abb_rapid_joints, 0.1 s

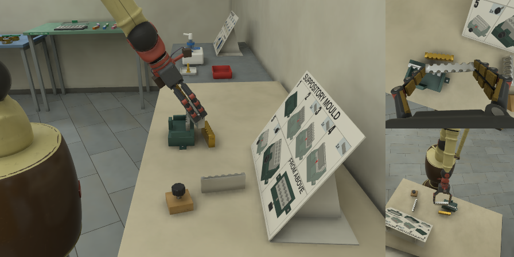R joints 0 7 18 125 88 0 92, 581 0 1023, 51 0 -86, 0 -100 1, 120. Torso joints 259. Base. Camera 280 -896 1426, 28 85 -45, 95 -33 -2
MoveAbsJ [-0.1,7.2,17.5,124.6,87.9,-0.3,91.9], vmax, fine, tool0;
g_MoveTo 119.5;
Set_torso [258.9];
Set_base [0.0,0.0,0.0];

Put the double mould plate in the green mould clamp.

MoveAbsJ [-8.6,7.9,16.3,125.5,95.0,-7.9,98.9], vmax, fine, tool0;
g_MoveTo 107.7;
Set_base [0.0,0.1,0.0];
